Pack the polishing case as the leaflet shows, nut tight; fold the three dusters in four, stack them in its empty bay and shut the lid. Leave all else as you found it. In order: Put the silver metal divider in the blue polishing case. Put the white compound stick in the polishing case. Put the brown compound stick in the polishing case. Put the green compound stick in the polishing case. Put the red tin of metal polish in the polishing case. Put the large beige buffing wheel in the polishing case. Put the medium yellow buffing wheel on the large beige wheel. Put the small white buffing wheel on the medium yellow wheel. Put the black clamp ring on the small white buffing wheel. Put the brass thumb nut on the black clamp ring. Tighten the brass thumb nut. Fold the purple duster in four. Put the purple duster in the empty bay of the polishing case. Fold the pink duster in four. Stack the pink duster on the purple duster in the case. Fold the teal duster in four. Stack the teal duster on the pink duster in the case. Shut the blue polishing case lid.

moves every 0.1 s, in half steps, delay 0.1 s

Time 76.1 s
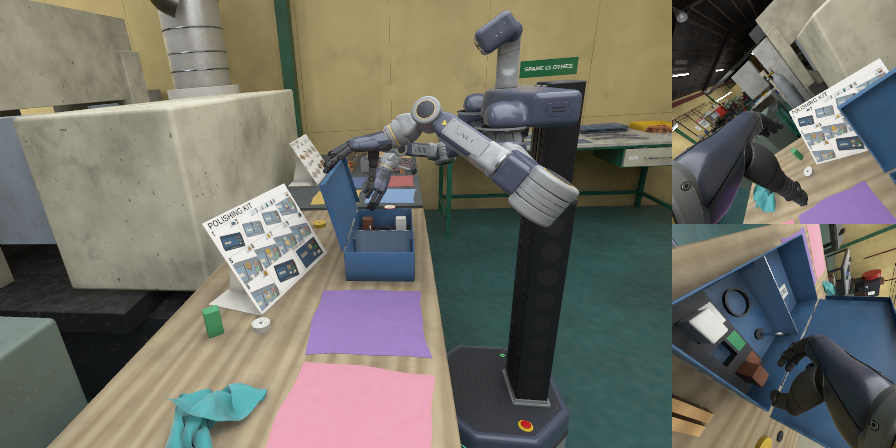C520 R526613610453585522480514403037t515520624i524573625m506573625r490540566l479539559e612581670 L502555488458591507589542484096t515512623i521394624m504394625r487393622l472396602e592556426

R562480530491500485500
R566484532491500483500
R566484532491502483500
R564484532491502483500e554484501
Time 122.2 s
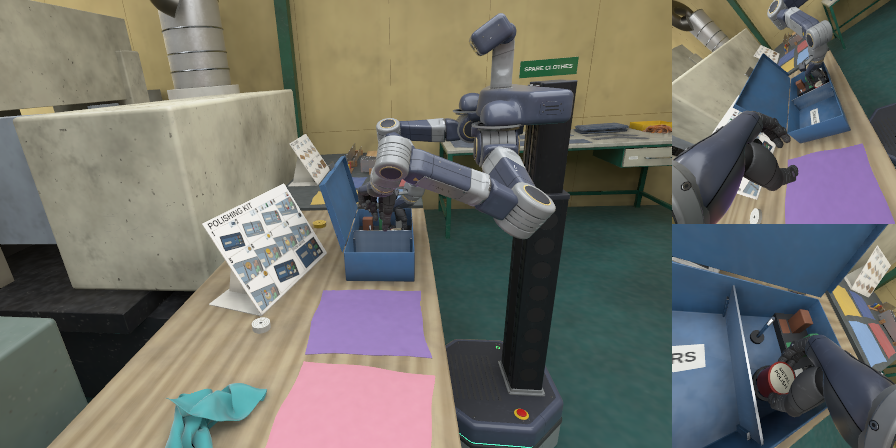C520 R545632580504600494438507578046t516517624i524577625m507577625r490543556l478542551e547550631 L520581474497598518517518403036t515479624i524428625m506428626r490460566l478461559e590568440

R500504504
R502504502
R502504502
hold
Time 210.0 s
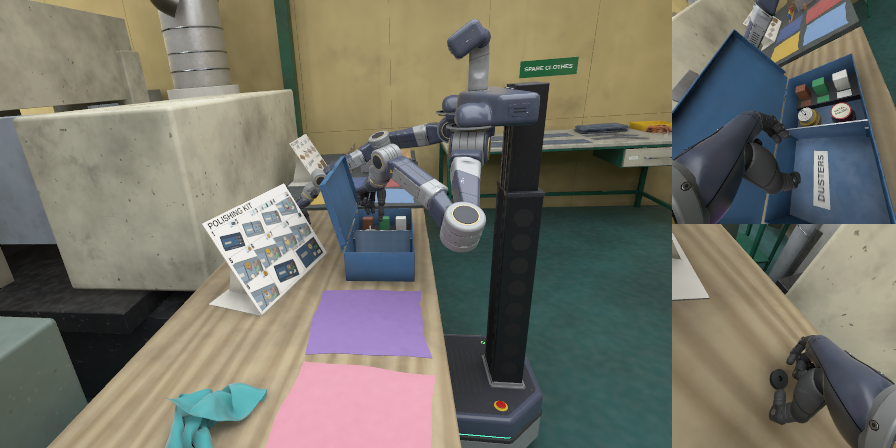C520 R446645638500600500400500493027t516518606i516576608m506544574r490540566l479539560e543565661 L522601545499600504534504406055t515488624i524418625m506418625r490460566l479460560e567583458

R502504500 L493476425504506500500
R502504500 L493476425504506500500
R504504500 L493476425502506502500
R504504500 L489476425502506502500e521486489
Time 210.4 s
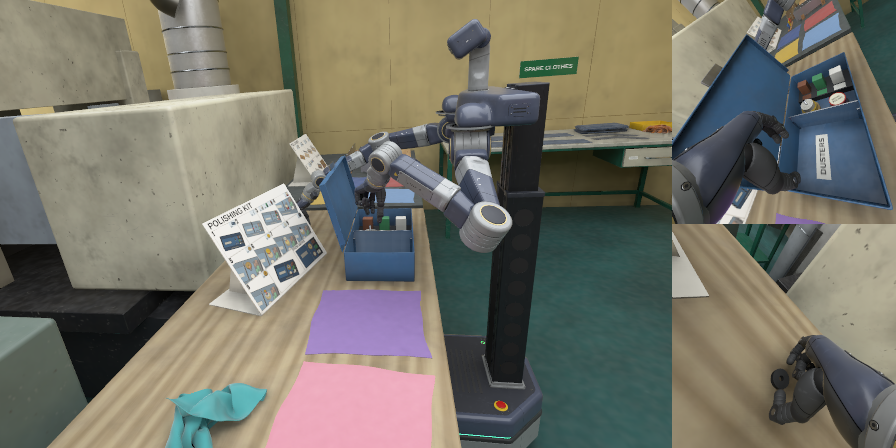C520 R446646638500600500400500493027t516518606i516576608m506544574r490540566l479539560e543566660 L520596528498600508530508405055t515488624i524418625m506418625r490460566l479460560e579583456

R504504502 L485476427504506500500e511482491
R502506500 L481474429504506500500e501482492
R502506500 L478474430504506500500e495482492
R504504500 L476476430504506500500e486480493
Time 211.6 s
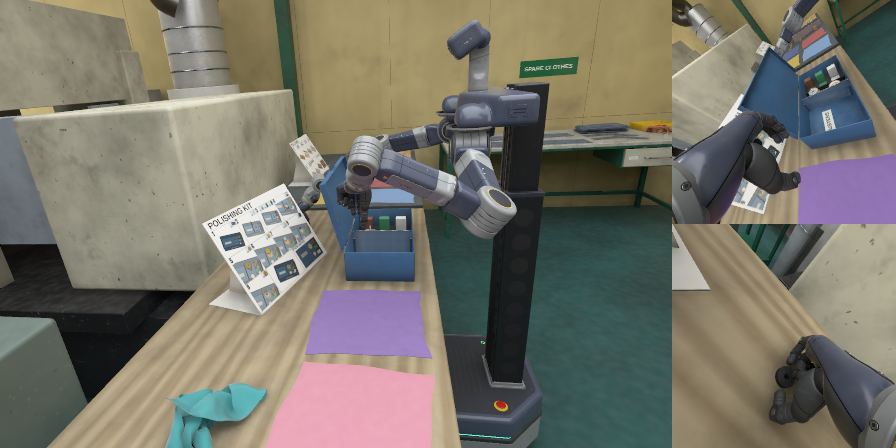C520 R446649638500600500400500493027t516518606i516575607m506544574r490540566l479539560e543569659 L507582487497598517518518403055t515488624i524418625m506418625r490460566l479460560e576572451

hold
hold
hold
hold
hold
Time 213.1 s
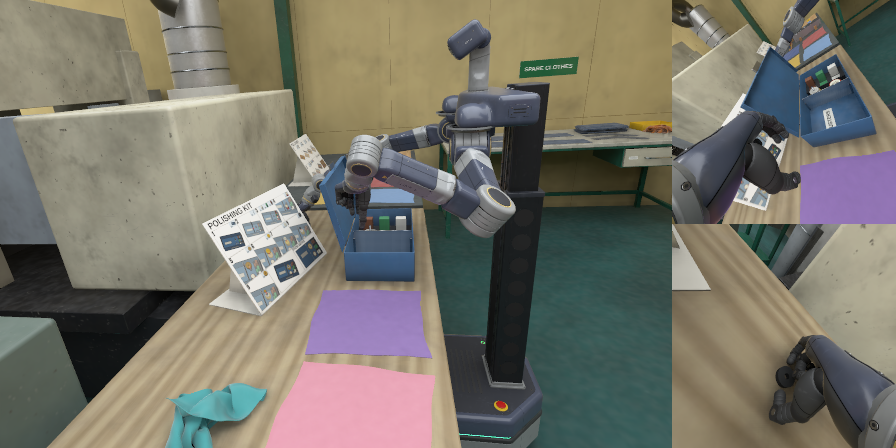C520 R446649638500600500400500493027t516518606i516576608m506544574r490540566l479539560e543569659 L506581485497598517518518403055t515488624i524418625m506418625r490460566l479460560e576572451

R502506500
Rt501500500
hold
R504504500500500498500
hold
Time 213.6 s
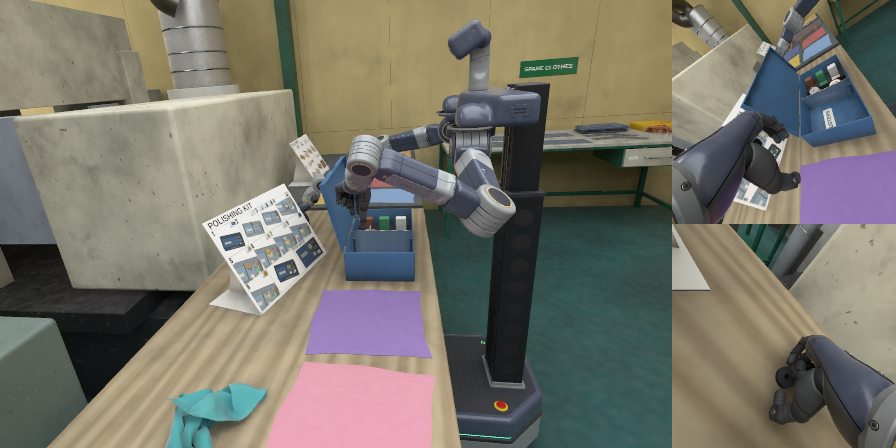C520 R446650638499600500400499493027t516518606i516575607m506544574r490540566l479539560e543569658 L506581485497598517518518403055t515488624i524418625m506418625r490460566l479460560e576571451

hold
Rt500505500i500496501
hold
Ri500495500
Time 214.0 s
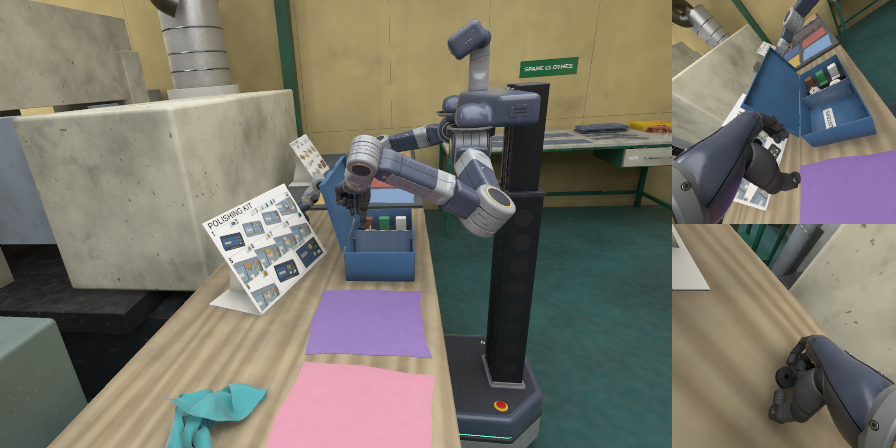C520 R446650638500600500400500493024t517520606i516574607m506544574r490540566l479539560e542569658 L506581485497598517518518403055t515488624i524418625m506418625r490460566l479460560e576572451

Ri500495500
Ri500495500
R506504500t500498501i500496501
Rt500496500i501496501
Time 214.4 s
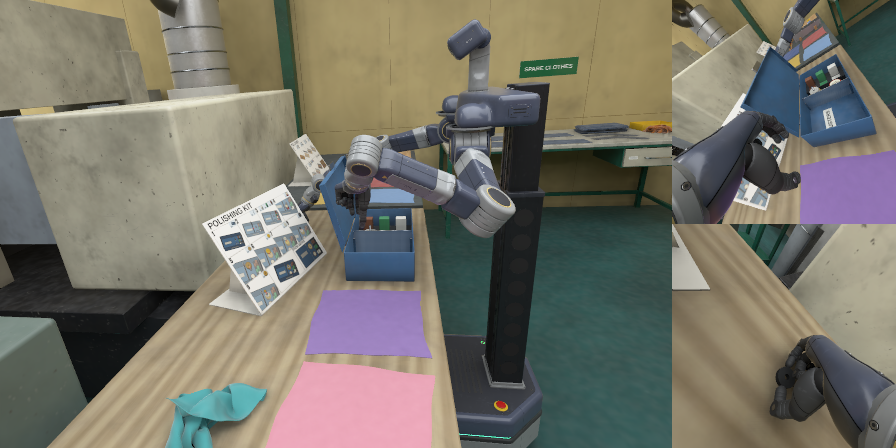C520 R446650638500600500400500493018t516523606i517569607m506544574r490540566l479539560e542569658 L506581485497598517518518403055t515488624i524418625m506418625r490460566l479460560e576572451

Ri501496501
Ri501496500
Ri500496500
Ri500496501
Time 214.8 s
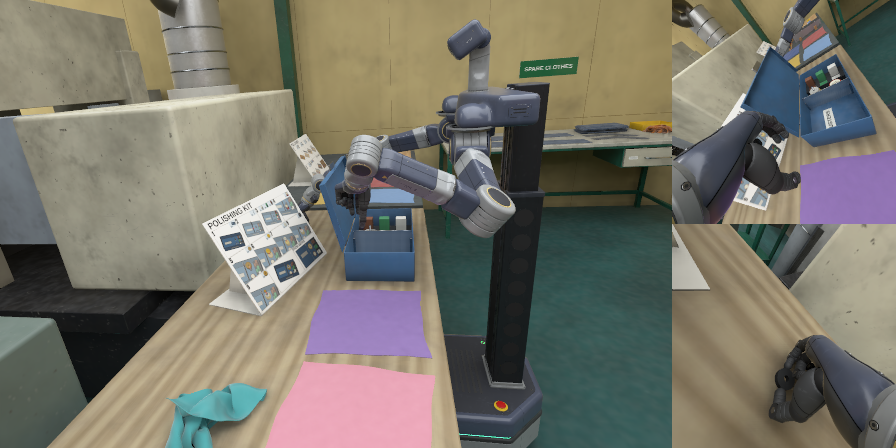C520 R446650638500600500400500493020t517520606i518565607m506544574r490540566l479539560e542569658 L506581485497598517518518403055t515488624i524418625m506418625r490460566l479460560e576572451

Ri500496501
Ri500496501
Ri500495500
Rt500501500i500499500l500500499
Rt500504500i500498499m501500497r500500498l500500498
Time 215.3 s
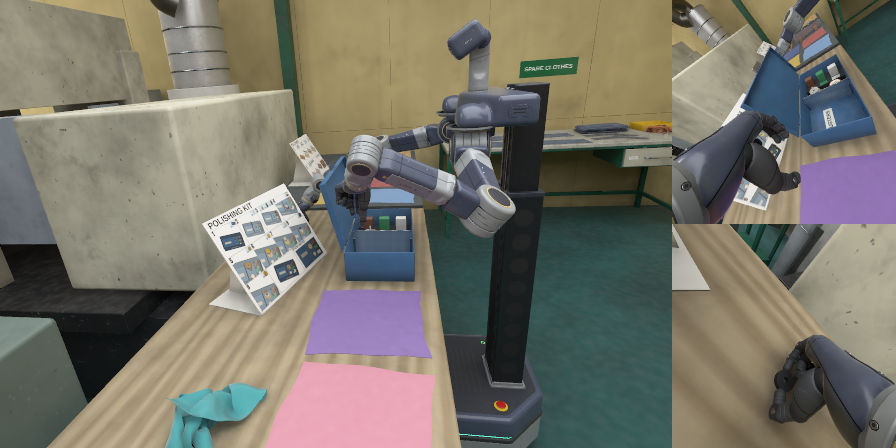C520 R446650638500600500400500493019t516519606i518561608m506543574r490540566l479539560e542569658 L506581485497598517518518403055t515488624i524418625m506418625r490460566l479460560e576572451

Rr500500497l501500497
Rt500504499i500497499m500500497
Ri501496499m500500497r500500497l501501497
Rm500500497r500500497
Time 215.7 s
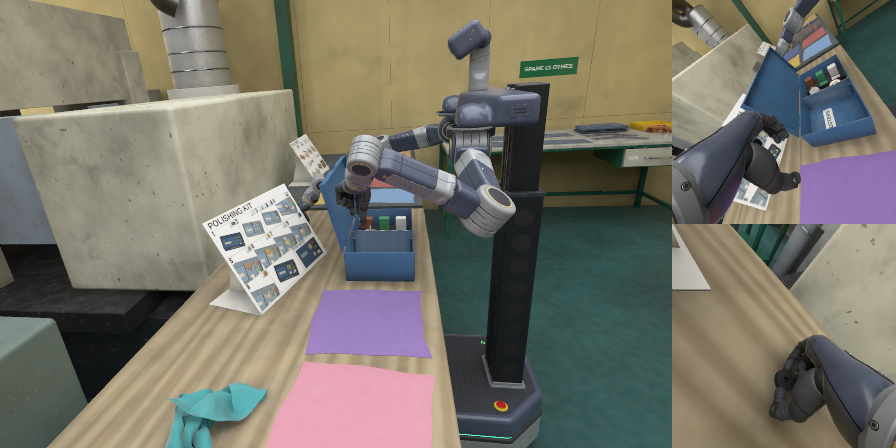C520 R446650638500600500400500493017t517521606i518562607m507544571r490540563l479539557e542569658 L506581485497598517518518403055t515488624i524418625m506418625r490460566l479460560e576572451

Rm500500497l500500498
Rm500500497r500500497l500500498
hold
Rm500500497r500501498l500501498
hold
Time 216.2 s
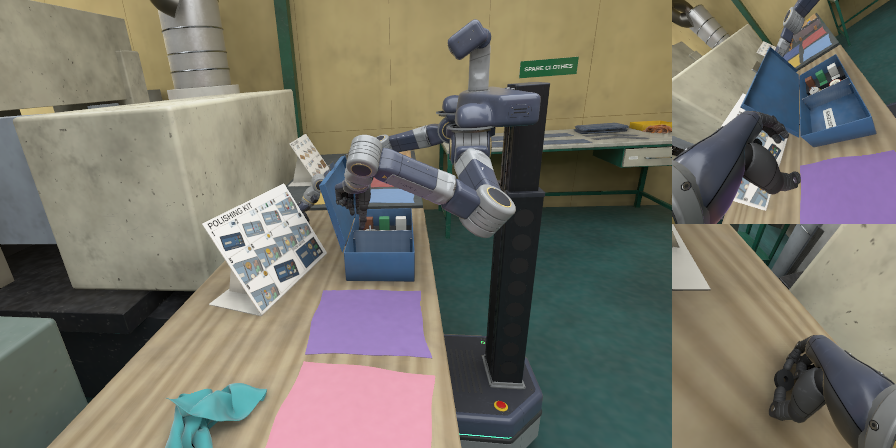C520 R446650638500600500400500493017t517522606i518562607m506544567r490540559l479540554e542569658 L506581485497598517518518403055t515488624i524418625m506418625r490460566l479460560e576571451

hold
R504500500m500501499r500501499l500501499
R504496500
R502490502
R502482502
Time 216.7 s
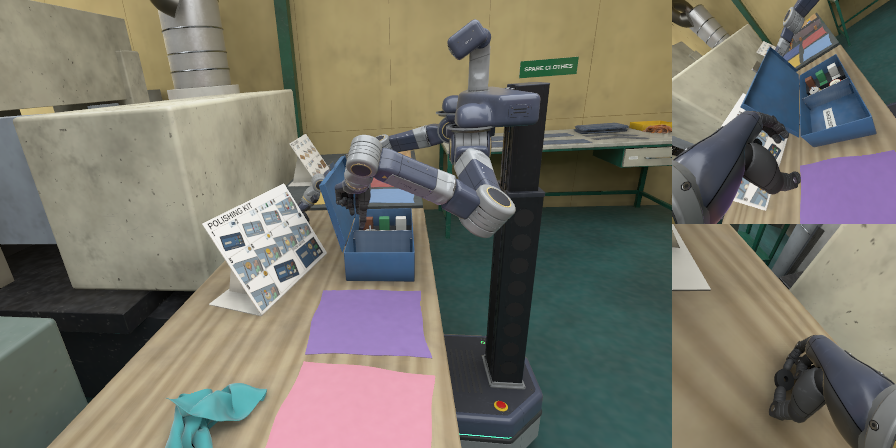C520 R446649638500600500400500493017t517522606i518563608m506544564r490541558l478541552e543569658 L506582485497598517518518403055t515488624i524418625m506418625r490460566l479460560e576572451

R504478502
R504480500
R504484500
R502486500
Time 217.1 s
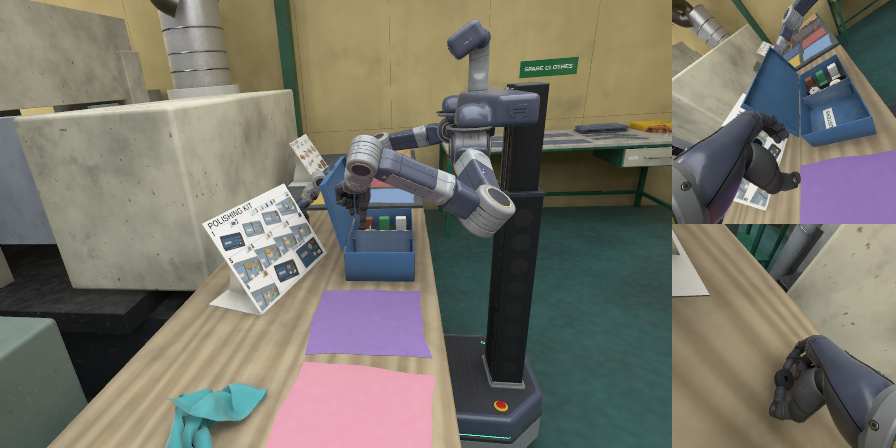C520 R446646638500600501400500493017t517522606i518563608m506545564r490542558l478541552e543566660 L506581485497598517518518403055t515488624i524418625m506418625r490460566l479460560e576572451

Re496492496
hold
R504498500
hold
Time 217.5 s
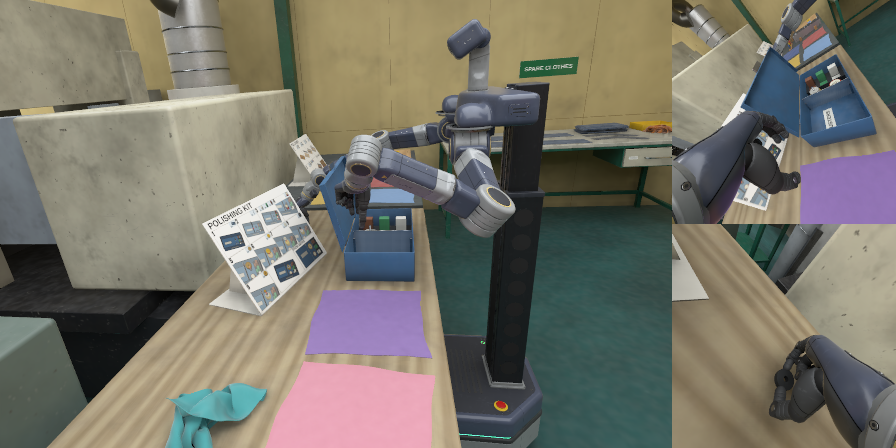C520 R446644638500600501400500493017t517522606i518563608m506545564r490542558l478541552e542565660 L506581485497598517518518403055t515488624i524418625m506418625r490460566l479460560e576571451

hold
hold
hold
R508492506498498500500
R515484513
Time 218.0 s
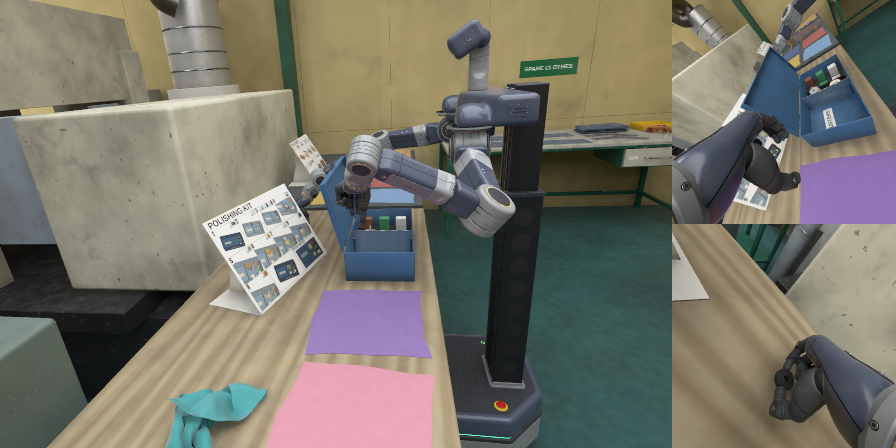C520 R446644638500600500400500493017t517522606i518563608m506545564r490542558l478541552e543565660 L506581485497598517518518403055t515488624i524418625m506418625r490460566l479460560e576571451

R523474519500496502500
R527470524500496502500
R534468528500494500500
R542468529500490500500
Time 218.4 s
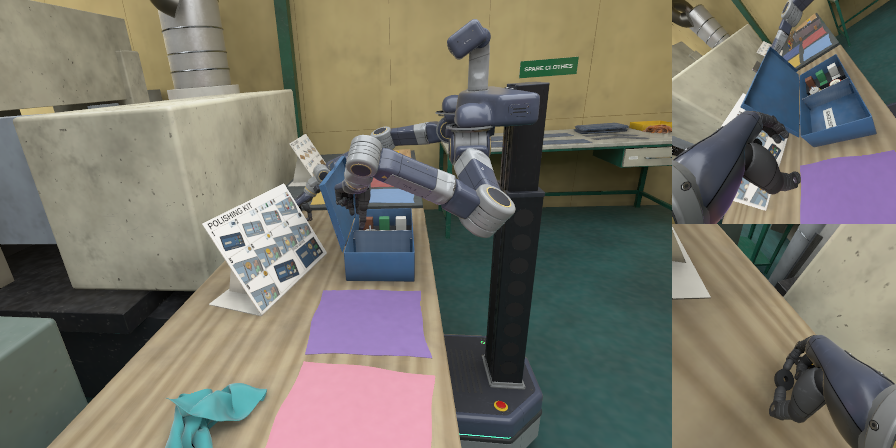C520 R450640642500600500400500490017t517522606i518563608m506545564r490542558l478541552e546561668 L506581485497598517518518403055t515488624i524418625m506418625r490460566l479460560e576571451

R552468531498488500500
R560472532498486500500e545480553
R562474530500484500500
R564474528500484500500
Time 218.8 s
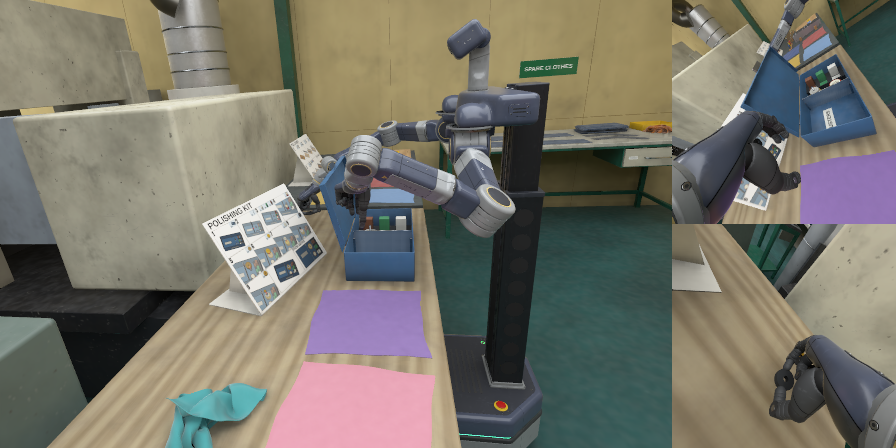C520 R460633648499600500402499482017t517522606i518563608m506545564r490542558l478541552e556556680 L506581485497598517518518403055t515488624i524418625m506418625r490460566l479460560e576571451

R565474522500484498500
R567478518500482498500t499501499i501494497r500501499
R569480512498482500500e560494536
R572482509498482500500e558492532
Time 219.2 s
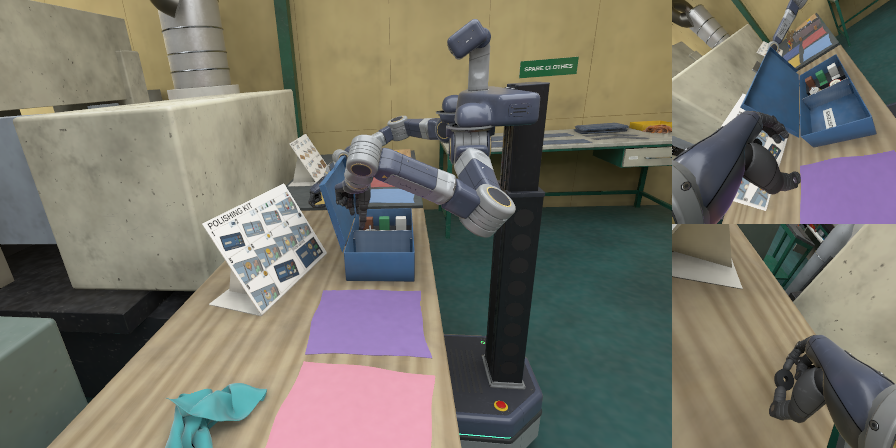C520 R474628653499600500405499469017t517522606i518563608m506545564r490542558l478541552e568554690 L506581485497598517518518403055t515488624i524418625m506418625r490460566l479460560e576571451

R572482507500480498500e558494528
R572482505500480498500e559502524
R572482503500482500500e557500520
R572484501500482500500e559496518
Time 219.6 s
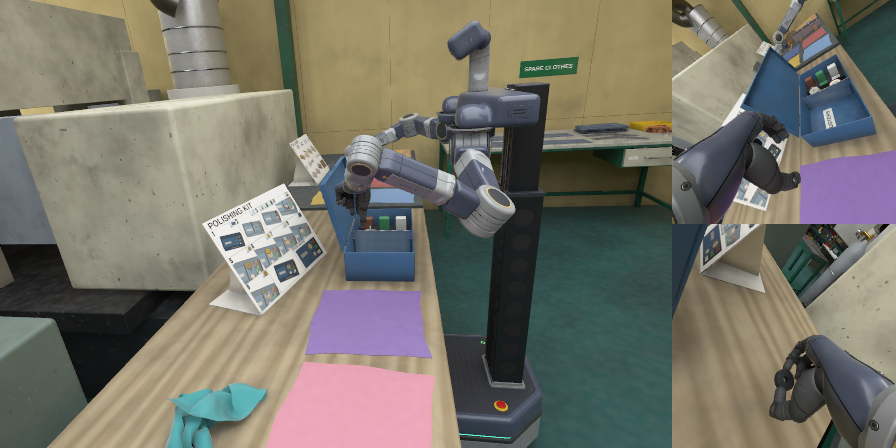C520 R489624655499600500410499456017t517521606i518562608m506545564r490542557l478541552e582552696 L506581485497598517518518403055t515488624i524418625m506418625r490460566l479460560e576572451

R572486497498484498500e559498516
R572484495498486498500e555496512 Le498498498
R571484491500488498500
R571484489500490500500
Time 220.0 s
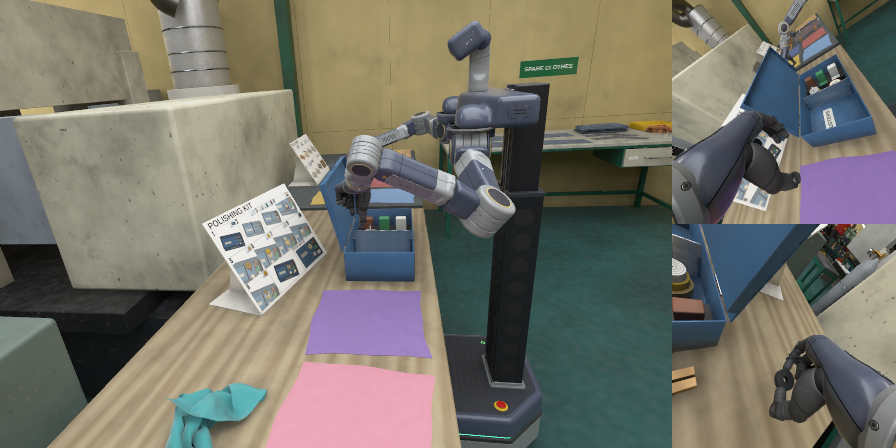C520 R505621654499600499416499446017t517521606i518562608m506545564r490542557l478541552e596551700 L506581485497598517518518403055t515488624i524418625m506418625r490460566l479460560e576571451

R573486487500492500500
R571486485500492498500e556486502
R567486482500492498500e550486499
R563488480498492500500e550484497
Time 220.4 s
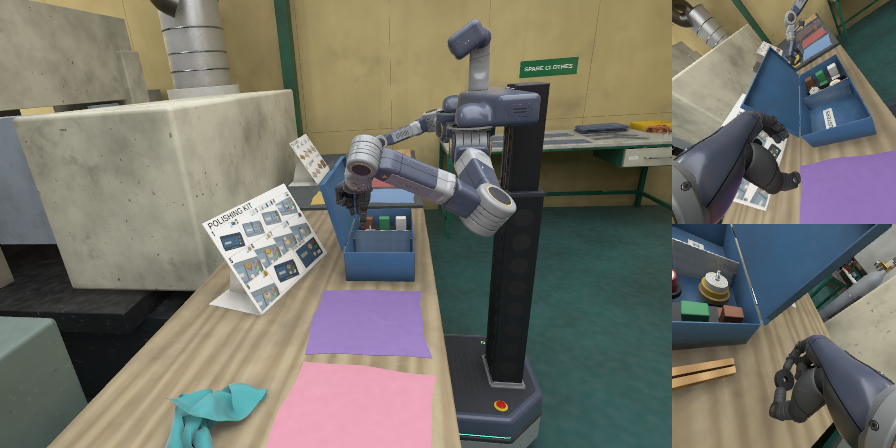C520 R520617651499600500420499440017t517521606i518562608m506545564r490542557l478541552e609549701 L506581485497598517518518403055t515488624i524418625m506418625r490460566l479460560e576571451

R556488472498492500500e538486496
R545490461500492498500
R531494448500492498500
R522496439500492500500
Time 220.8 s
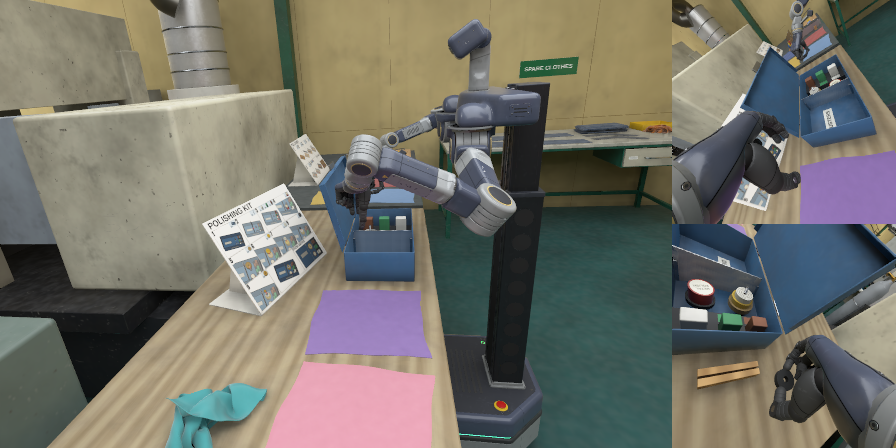C520 R532615645499600500424499435017t517521606i518562608m506545564r490542557l478541552e617546700 L506581485497598517518518403055t515488624i524418625m506418625r490460566l479460560e576571451

R514496433500492500500
R508496430500494500500e442480500
R505498428498494500500e432484498
R503500428e428498495
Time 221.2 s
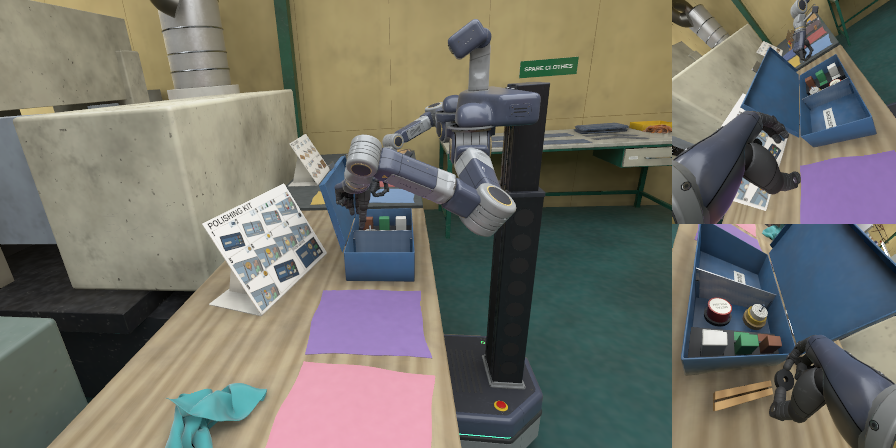C520 R535614630500600500427500431017t517521606i518562608m506545564r490542557l478541552e609542700 L506581485497598517518518403055t515488624i524418625m506418625r490460566l479460560e576571451

R498500430500498500500
R492502431500498500500
R484504431
R480504431
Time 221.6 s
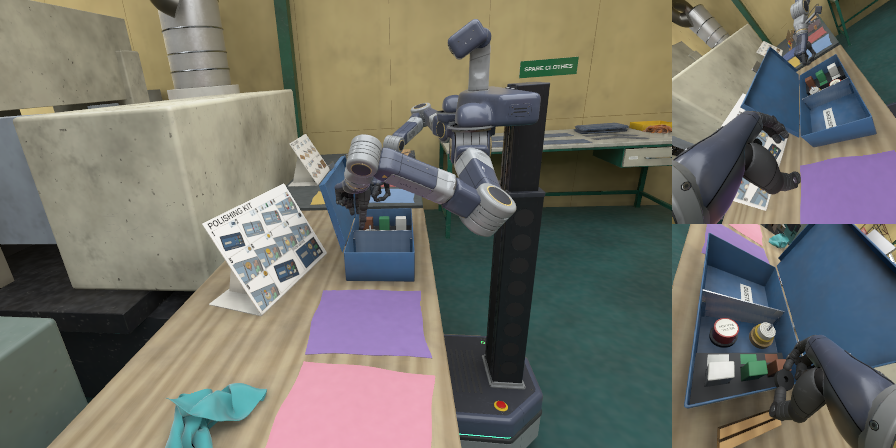C520 R535615615500600500429500429017t517521606i518562608m506545564r490542557l478541552e592543699 L506581485497598517518518403055t515488624i524418625m506418625r490460566l479460560e576571451

R478506432500502502500
R478508434e418530465
R474512436498502502500
R472514440498504502500
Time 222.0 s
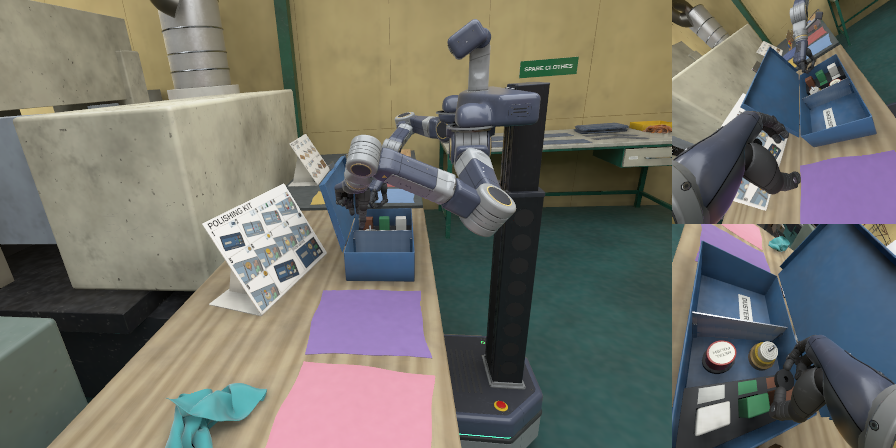C520 R529616600500600500429500430017t517521606i518562608m506545564r490542557l478541552e573551692 L506582485497598517518518403055t515488624i524418625m506418625r490460566l479460560e576571451

R471518448498504502500
R473522454498504504500
R476522462
R484522473498502502500
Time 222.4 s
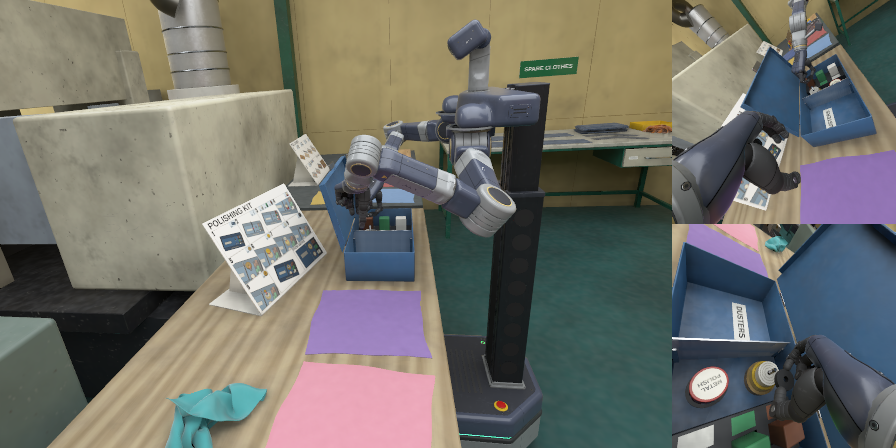C520 R523620587499600498427498432017t517521606i518562608m506545564r490542557l478541552e560559683 L506581485497598517518518403055t515488624i524418625m506418625r490460566l479460560e576571451

R491522487e489516485
R498520498e497510492
R502512500
hold
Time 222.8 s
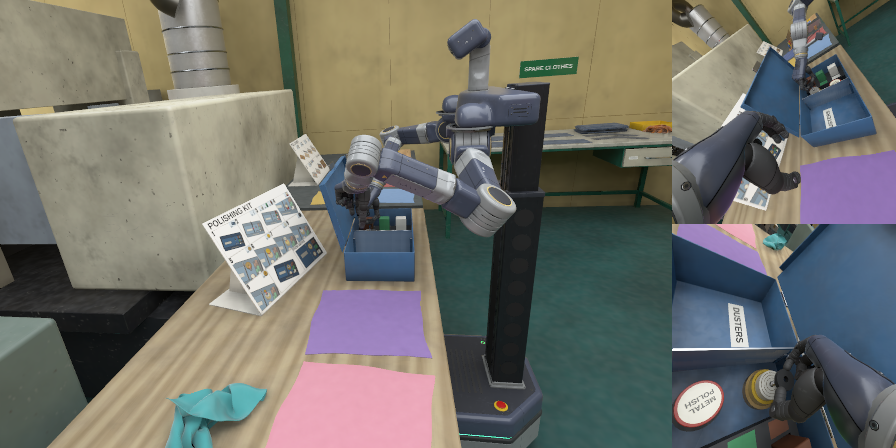C520 R520625583498600498426497433017t517521606i518562608m506545564r490542557l478541552e557563679 L506581485497598517518518403055t515488624i524418625m506418625r490460566l479460560e576571451

R502500502
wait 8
R502500502
R500500502
hold
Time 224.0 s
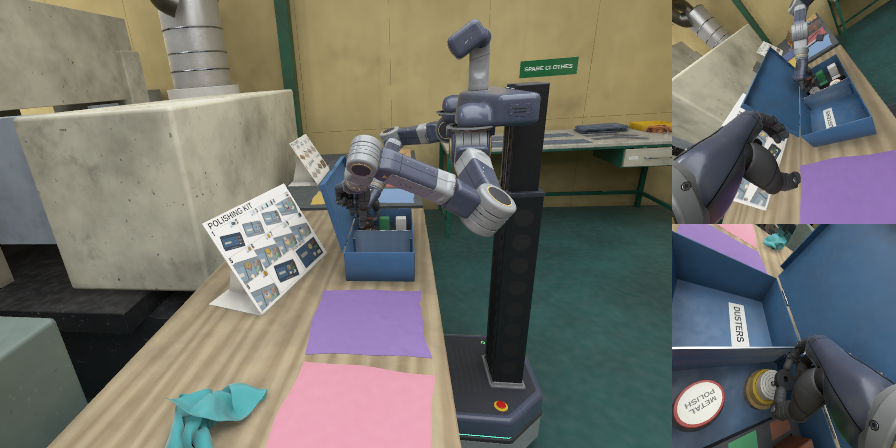C520 R520626584498600498426497433017t517521606i518562608m506545564r490542557l478541552e557564679 L506581485497598517518518403055t515488624i524418625m506418625r490460566l479460560e576571451

R502498502
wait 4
R504500500
R504502500
R504502500502502502500
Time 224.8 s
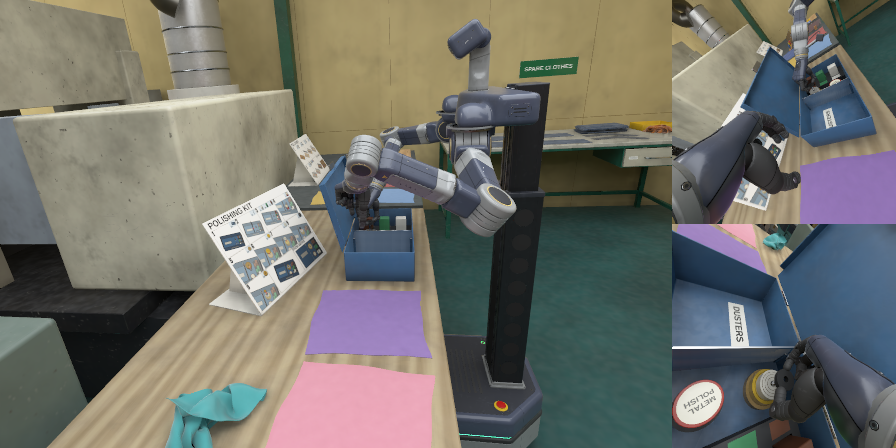C520 R520626584498600498426497433017t517521606i518562608m506545564r490542557l478541552e557564679 L506582485497598517518518403055t515488624i524418625m506418625r490460566l479460560e576571451

R502502500
R502502500500500500500
hold
R502502502
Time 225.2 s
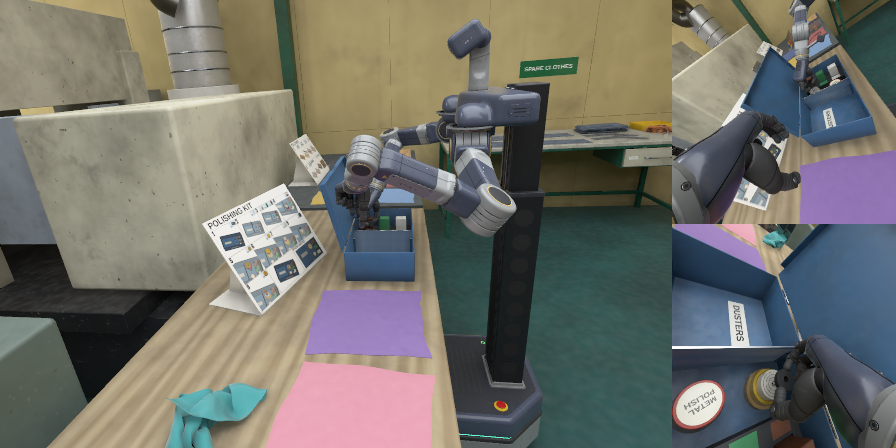C520 R520627583498600498426497433017t517521606i518562608m506545564r490542557l478541552e557565679 L506582485497598517518518403055t515488624i524418625m506418625r490460566l479460560e576571451

hold
R504502500
R504502500
R502504502
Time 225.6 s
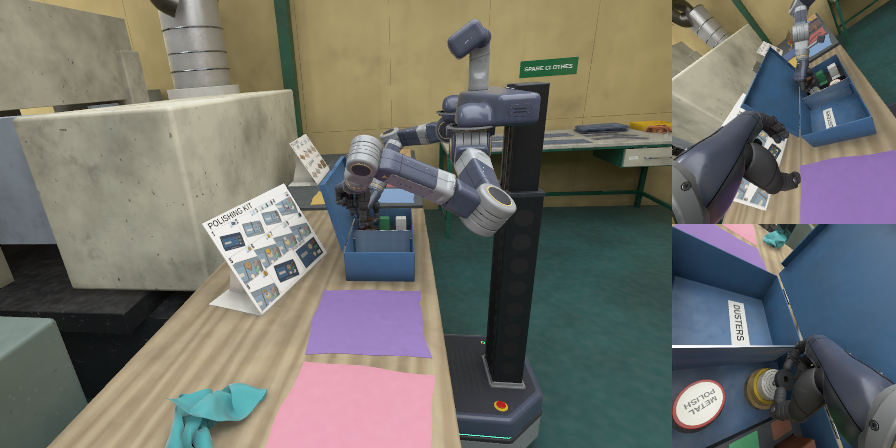C520 R520627583498600498426497433017t517521606i518562608m506545564r490542557l478541552e557565679 L506581485497598517518518403055t515488624i524418625m506418625r490460566l479460560e576571451

hold
R502502502
hold
R502502500
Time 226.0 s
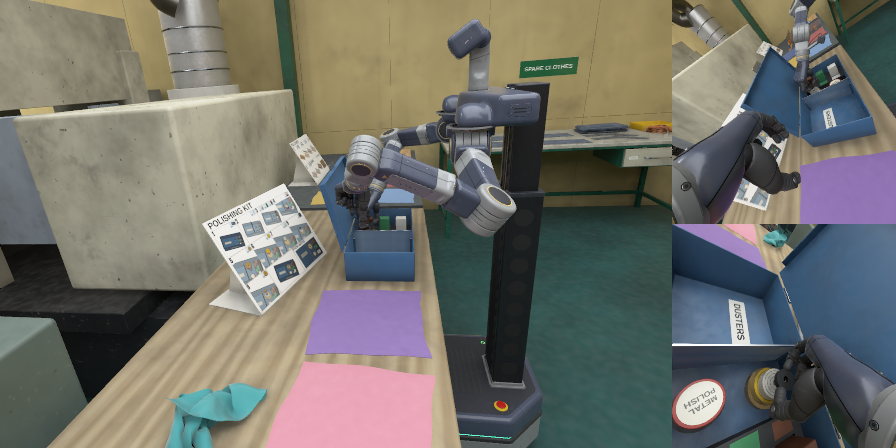C520 R520628583498600498426497433017t517521606i518562608m506545564r490542557l478541552e557566679 L506582485497598517518518403055t515488624i524418625m506418625r490460566l479460560e576571451

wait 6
R502500502
hold
hold
hold
hold
R504502502
hold
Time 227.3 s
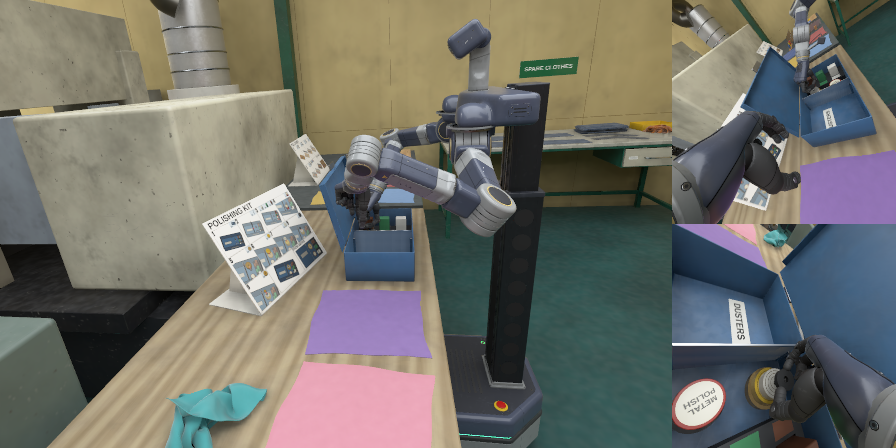C520 R520629583498600498426497433017t517521606i518562608m506545564r490542557l478541552e557566679 L506581485497598517518518403055t515488624i524418625m506418625r490460566l479460560e576571451

R502502500
R502504500
R502506502
R502506502
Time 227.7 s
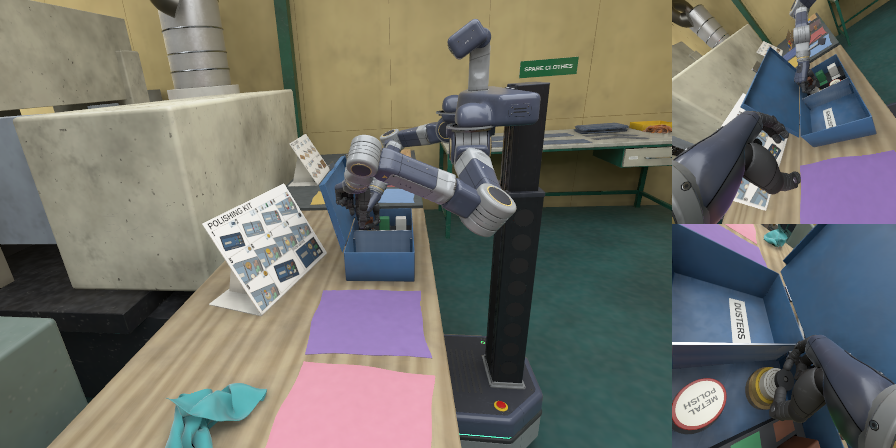C520 R520630583498600498426497433017t517521606i518562608m506545564r490542557l478541552e557567678 L506581485497598517518518403055t515488624i524418625m506418625r490460566l479460560e576571451

R504506502
R504504500
R502504502
hold
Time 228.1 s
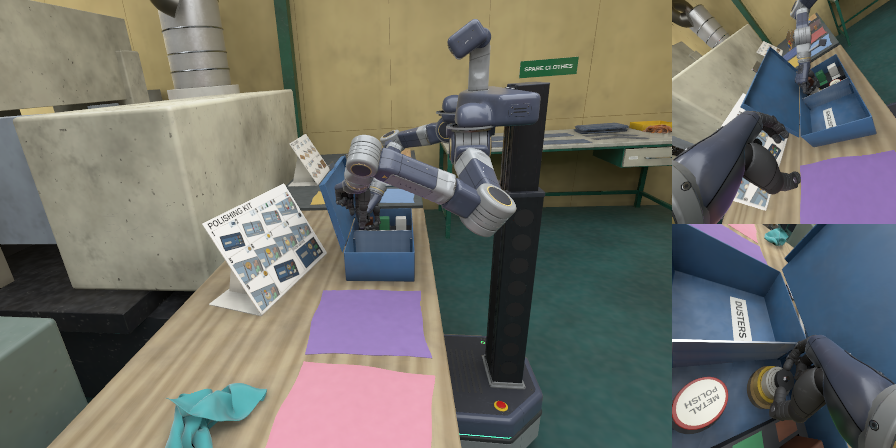C520 R520631583498600498426497433017t517521606i518562608m506545564r490542557l478541552e557568678 L506581485497598517518518403055t515488624i524418625m506418625r490460566l479460560e576571451

R502502502
hold
hold
hold
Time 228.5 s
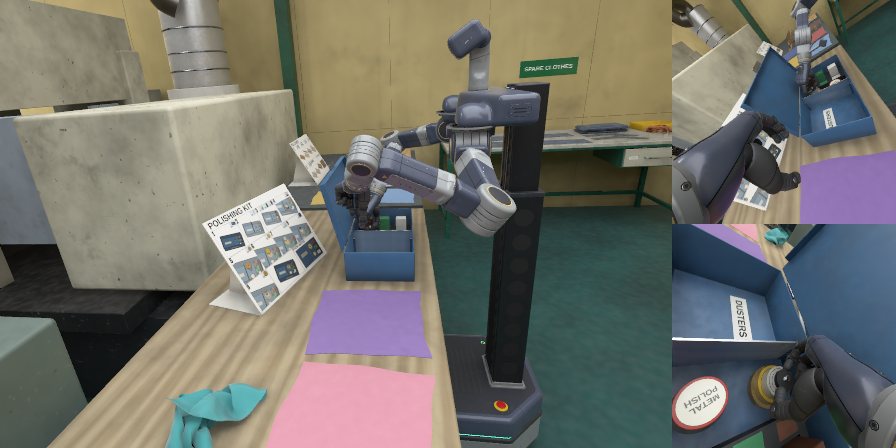C520 R520632583498600498426497433017t517521606i518562608m506545564r490542557l478541552e557568678 L506582485497598517518518403055t515488624i524418625m506418625r490460566l479460560e576571451

Rt499501500i500497498
Rt500499500i500499500
Rt500498500i500502500
Rt500497500i500503500
Rt498496501i500504500
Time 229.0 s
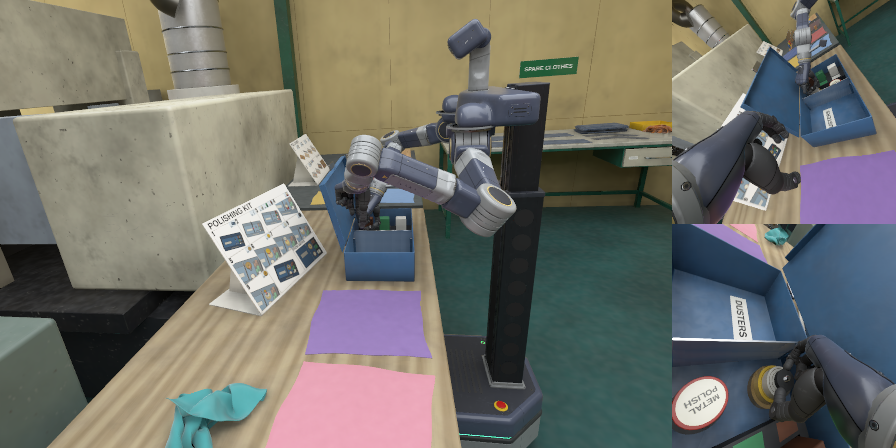C520 R520632583498600498426497433019t516520606i518563608m506545564r490542557l478541552e557568678 L506582485497598517518518403055t515488624i524418625m506418625r490460566l479460560e576571451

Rt499493504i499511500m500499502r500500502l500500502
Rt499496502i498511500m500499505l501498503
Rt501500499m500499507r500498506l501498503
Rt501503497m500500506l500499502
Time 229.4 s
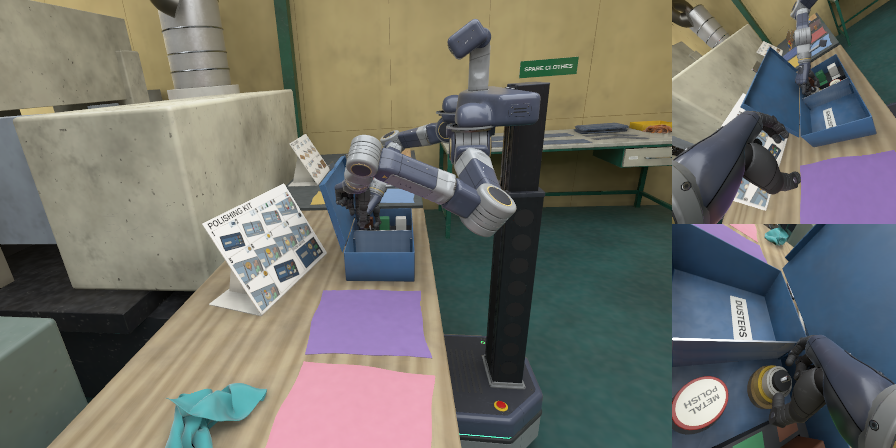C520 R520632583498600498426497433030t515514609i517574608m506543567r490542559l479540554e557568678 L506582485497598517518518403055t515488624i524418625m506418625r490460566l479460560e576571451

Rm500500505r500500504l500500502
Rr500500502l500500502
Rm500500502r500500502
Rl500500502
Rr500500502
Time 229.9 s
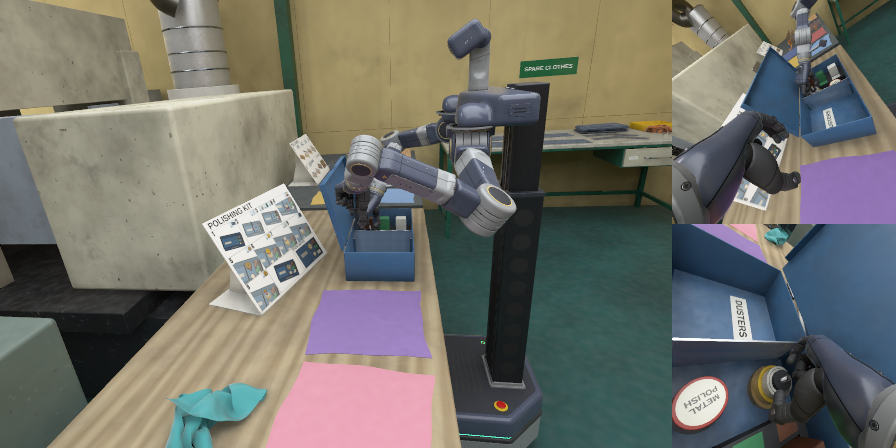C520 R520632583498600498426497433028t516517606i516576608m506543574r490541565l478539557e557568678 L506582485497598517518518403055t515488624i524418625m506418625r490460566l479460560e576571451

Rl500500502
hold
hold
Rr500499500
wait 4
R502486502
R502474500500500498500
R504464502e490464501
